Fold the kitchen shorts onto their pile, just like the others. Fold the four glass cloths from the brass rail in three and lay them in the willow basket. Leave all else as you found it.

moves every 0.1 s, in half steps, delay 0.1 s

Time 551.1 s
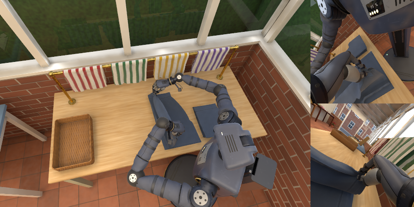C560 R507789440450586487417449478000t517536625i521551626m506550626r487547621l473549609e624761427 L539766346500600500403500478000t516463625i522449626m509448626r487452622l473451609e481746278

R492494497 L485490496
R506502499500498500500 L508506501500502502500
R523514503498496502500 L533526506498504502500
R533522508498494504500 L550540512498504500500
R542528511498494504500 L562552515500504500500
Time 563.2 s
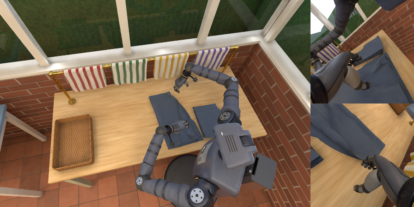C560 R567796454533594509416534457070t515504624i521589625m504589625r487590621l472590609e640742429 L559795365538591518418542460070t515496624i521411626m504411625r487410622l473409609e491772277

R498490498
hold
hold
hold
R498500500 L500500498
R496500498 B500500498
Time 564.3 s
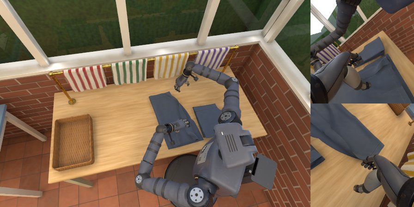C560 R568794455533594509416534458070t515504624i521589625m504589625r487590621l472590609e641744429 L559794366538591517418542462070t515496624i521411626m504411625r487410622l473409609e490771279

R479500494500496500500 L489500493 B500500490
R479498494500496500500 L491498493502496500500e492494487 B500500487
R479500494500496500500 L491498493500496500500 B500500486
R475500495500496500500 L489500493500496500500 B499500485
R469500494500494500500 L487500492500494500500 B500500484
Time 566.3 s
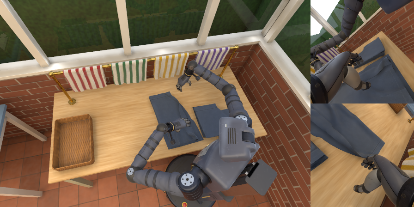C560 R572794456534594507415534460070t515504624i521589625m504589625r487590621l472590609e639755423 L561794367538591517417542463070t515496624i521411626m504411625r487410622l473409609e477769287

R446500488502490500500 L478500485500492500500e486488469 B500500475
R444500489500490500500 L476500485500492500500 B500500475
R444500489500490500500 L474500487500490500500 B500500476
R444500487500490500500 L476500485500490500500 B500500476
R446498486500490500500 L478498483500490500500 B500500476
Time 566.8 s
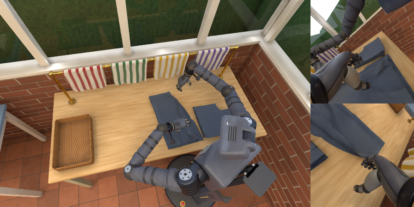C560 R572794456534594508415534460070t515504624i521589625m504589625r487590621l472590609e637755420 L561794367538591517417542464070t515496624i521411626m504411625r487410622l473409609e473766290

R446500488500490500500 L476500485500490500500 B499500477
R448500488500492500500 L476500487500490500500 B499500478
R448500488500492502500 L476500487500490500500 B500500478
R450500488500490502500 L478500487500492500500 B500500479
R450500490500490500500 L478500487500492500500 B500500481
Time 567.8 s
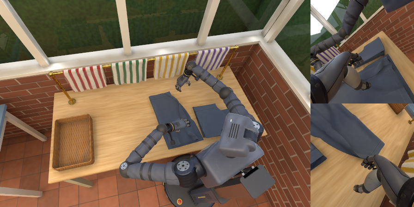C560 R570794455534594508415534459070t515504624i521589625m504589625r487590621l472590609e632753415 L560794366538591518418542462070t515496624i521411626m504411625r487410622l473409609e468762292

R465500492500494500500 L485500490500494500500 B500500487
R469500494500494500500 L485500492500494500500 B500500489
R471500493500494502500 L485500492 B500500490
R473498493500494502500 L489498491500496500500 B500500491
R477500495500496500500 L491500493500496500500 B500500492
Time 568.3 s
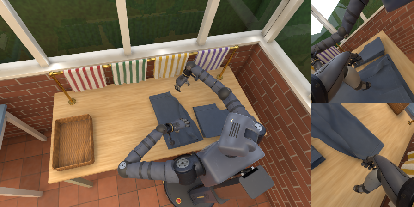C560 R568794455533594508416534458070t515504624i521589625m504589625r487590621l472590609e629751413 L559794366538591518418542461070t515496624i521411626m504411625r487410622l473409609e466760292

R481500496 L493500495500496500500 B500500494
R483500496502496500500 L493500495 B500500496
R485500496 L493500495500498500500 B500500497
R488498497500498500500 L494500497500498500500
R492498499 L496500498500498500500
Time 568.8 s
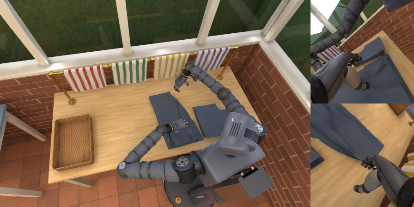C560 R567794455534594509416534457070t515504624i521589625m504589625r487590621l472590609e626750412 L558794365538591518418542461070t515496624i521411626m504411625r487410622l473409609e466759291

R494500499 L498500498
R496500498500498500500
hold
hold
hold
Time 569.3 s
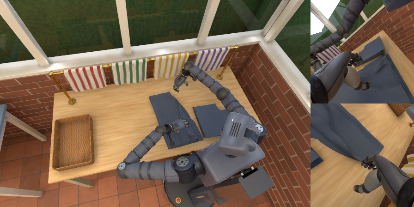C560 R565794454534594509417534456070t515504624i521589625m504589625r487590621l472590609e625750411 L558794365538591518418542460070t515496624i521411626m504411625r487410622l473409609e466759291

R498500500500504500500t500506500i500493500m500494500r500494500l500495500 L491500505498496500500t500492500i500505500m500506500r500506500l500506501
R496500500498508502500t500512500i500488500m500488500r500488500l500490500 L479500509498494500500t500487500i500511500m500512500r500512500l500512501
R494500501498514504500t500503500i500498500m500496500r500494500l500496500 L465498514496490500500i500511500
R494500501498518504500t501510500i500495500m500498500r500494500l500497498 L454500522494486503500t501491500i500503500m500502500r500505500l500503499
R492500501499522506500t500501500i500497500m500496500r500497500l500503499 L445500529492482503500t500499500i500502500m500502500r500502500l499496499
R490500501499526506500t500503500m500495500l500497500 L439500532492480503500t500495500i500504500m500503500l500500499
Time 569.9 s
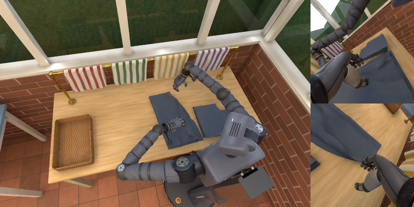C560 R564794454531595504410531468050t515515625i521579625m504581625r487579621l473582609e626751411 L548794370534592518423539450047t515483624i521420626m504420625r487422622l473419610e464756288

R490500501497528506500t500506500i500496500m500498500r500498500 L439498532492478503500t501483497i500512498m500507499
R490502501497526506500t501521497i500490499m500496499l500497500 L439498532490478501500t500495500i500503500m500501500
R488502501499526506500t500504500i500498500m500498500 L442500533490478501500t500505501i500497500
R488502503499526506500t500495500i500502500m500499500 L444500537492478503500i500494501
R488504501497526506500 L448500538492480503500
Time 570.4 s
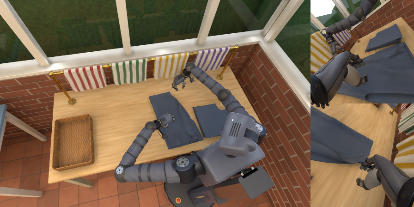C560 R560794454525597495404525491037t515523624i521574625m504576625r487577621l473579609e629754411 L532794379529594517434533432042t515481624i521424625m504424625r487422622l473421609e463753286

R488504501497528508500m500501500 L450500538490480503500
R488502501499528508500 L452500540490478503500
R488502501499526506500 L456498540492478503500e498490520
R486504502497526506500 L463498541492478503500
R486504502497526506500 L465500543492478503500
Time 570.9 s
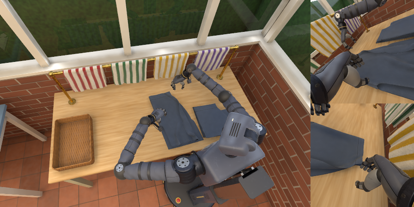C560 R556795455517598487403519515045t515517624i521576625m504577625r487577621l473579609e631758410 L519794390524596514448525418045t515483625i521423626m504423625r487422622l473421609e463751291

R488506501499526506500 L471500544492480503500
R488504501499526506500 L473500546492480503500
R488504501499528506500 L479500547492478503500
R486506500499528506500 L484500548492478503500
R486506498499526506500 L488502550492480501500
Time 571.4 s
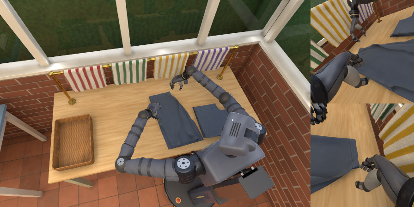C560 R553797455507598482409514539045t515517624i521576625m504577625r487577621l473579609e634762409 L513794402520597511465517408045t515483625i521423626m504423625r487422622l473421609e465752301

R484506500501526506500 L488504552494482499500
R484510500503526506500e510510497 L488508552494482499500
R484510500503526506500e507512495 L488510550494480499500
R484510500503528506500e503514494 L488512550494480501500
R484512500501528506500 L488514552494482501500
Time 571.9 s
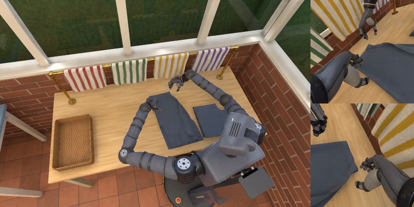C560 R548799455497599483421508561045t515517624i521576625m504577625r487577621l473579609e635765408 L509796416520598508482511402045t515483625i521423626m504423625r487422622l473421609e468754313

R482514498501526506500 L488516554494482499500
R482514500503526506500 L486518554496480498500e519500544
R482514498503526506500 L486518554496480498500
R482514500503528506500 L488520554494482499500
R482516500503528506500 L489522556494482499500
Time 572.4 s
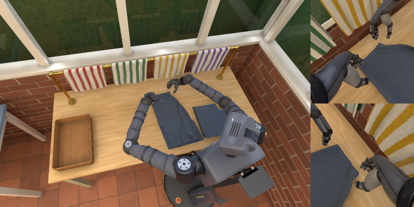C560 R543803455488598486438503579045t515517624i521576625m504577625r487577621l473579609e633770405 L506801430520598505499505400045t515483625i521423626m504423625r487422622l473421609e475755326

R482518500500526504500 L489522556494480501500
R482516498500524504500 L490520550496482500500
R484514500502520504500 L491518541496486498500
R488510497502516504500 L492514531498488498500
R492506499500510502500 L495508523498492500500
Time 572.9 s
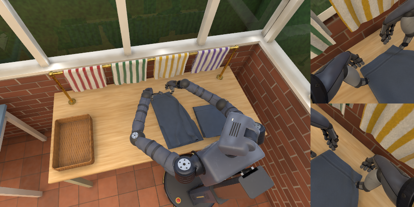C560 R538807455482598491456500590045t515517624i521576625m504577625r487577621l473579609e630773402 L503807443521598503514500401045t515483625i521423626m504423625r487422622l473421609e484756338

R496504500500506502500 L497504512
hold
hold
R500498498
hold
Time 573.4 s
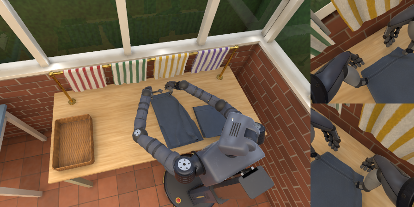C560 R537807455481598491458500591045t515517624i521576625m504577625r487577621l473579609e629774402 L503807444521598503515500401045t515483625i521423626m504423625r487422622l473421609e485755339

R500504500500502498500 L500504500500498502500
R500512498500504496500 L500512500498496502500
R498518496499506494500 L500520500496496502500
R498524496499506492500 L500524502495496505500
R498528496499508492500 L502526502495494507500
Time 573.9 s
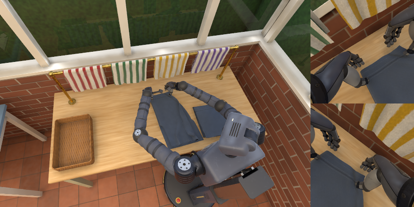C560 R537810455484598491461502592045t515517624i521576625m504577625r487577621l473579609e627774401 L503810444519598502518498402045t515483625i521423626m504423625r487422622l473421609e486756340

R500526498499510494500 L502526502495494507500
R500522496499508494500 L500522500497496504500
R498514498 L500516500498496502500
R498508498500502498500
hold
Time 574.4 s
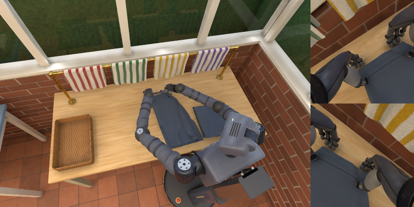C560 R537815454488599492467504594045t515517624i521576625m504577625r487577621l473579609e624775400 L503815444515599499522496403045t515483625i521423626m504423625r487422622l473421609e489757342

hold
R500506498t500504500i500496500m500496500r500496500l500496500 L502506498t500495500i500505500m500504500r500504500l500505500
R502506496t500505500i500495500r500495500 L502506496t500494500m500505500r500505500l500506500
R501506494m500495500r500495500l500496500 L501506494t500494500i500506500m500505500r500505500l500506500
R501506494t501505500i500496500m500496500r500495500l500495500 Lt500494500i500506500m500505500r500505500l500505500
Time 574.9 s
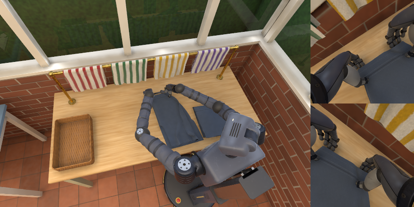C560 R537815453488599492467504594037t514520624i521572625m504573625r487573621l473575609e624775400 L503815444515599499522496403036t515479625i521428626m504428625r487427622l473426609e488758341

R502506496i500496500m500496500r500495500 L500508496t500495500i500506500m500505500r500505500l500505500
R502506496t501504500i500496500m500496500r500495500l500495500 L502506496t500495500i500506500m500505500r500505500l500505500
R502506496t501504500i500496500m500496500r500495500l500495500 L502508496t500494500i500506500m500505500r500505500l500505500
R502506496i500496500m500496500r500495500l500495500 L500508496t501494500i500506500m500505500r500505500l500505500
R502506496t500504500i500495500m500495500r500495500l500495500 L499508494t501493500i500506500m500505500r500505500l500504500
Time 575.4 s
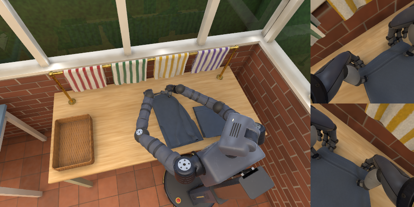C560 R538815452488599492467504594027t515525624i521566625m504568625r487566622l472568609e625776399 L504815442515599499522496403023t514474625i521437626m504435626r487434622l472434609e487758340

R502506496t500504500i500495500m500495500r500495500l500495500 L499508494t501493500i500506500m500506500r500505500l500504500
R502506496t500504500i500495500m500495500r500495500l500495500 L500508496t500492500i500507500m500506500r500505500l500504500
R502506496t501504500i500495500m500495500r500495500l500495500 L500508496t500492499i500507499m500506499r500505500l500504500
R503506496t501504500i500494500m500494500r500495500l500495500 L502508496t500496499i500508499m500506499r500505500l500504500
R503506496t501505500i500493499m500494499r500495500l500494500 L499510494i500508499m500506500r500505500l500504500
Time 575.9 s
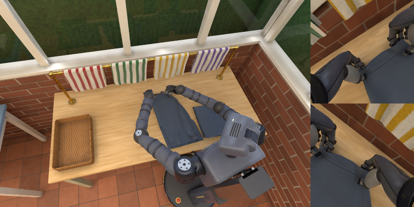C560 R538815451488599492467504594017t515529624i521561626m504561626r487558622l472560609e626776399 L504815441515599499522496403010t515468625i521444626m504443625r487442622l472440609e486758339

Rt500505500i500492499m500494499r500495500l500494500 Li500508499m500505500r500505500l500504500e496496498
Rt500506500i500493499m500494499r500495500l500494500 Li500508498m500506500r500505500l500504500
Rt500507500i500493500m500495500r500494500l500494500 Lm500507499r500506500l500504500
Rt500508499i499493499m500494499r500494500l500495500 Li499503499m500507499r500506500l500505500
Rt500503499i499491498m500494499r500495500 Lt501489498i499506498m500503498l500506500
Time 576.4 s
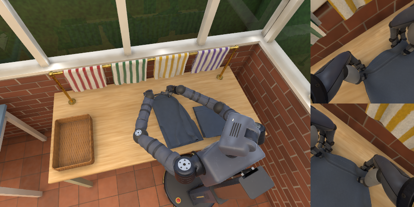C560 R538815451488599492467504594007t515533625i522555627m504555626r487549622l472550610e626776399 L504815441515599500522496403005t515470625i521450626m504450626r487451622l472448609e486757339

Ri499495498m500493499 Lt502475491i498513494m501506496
Rm500493499 Lt504463484i497520491m501509494
Rt500505499i500496499m500495499 Lt505462481i497521489m501511493
Rt501519495i499490497m500496497 Lm501511494
Rt503533488i498484493m501493495 Lt505464482m502512494
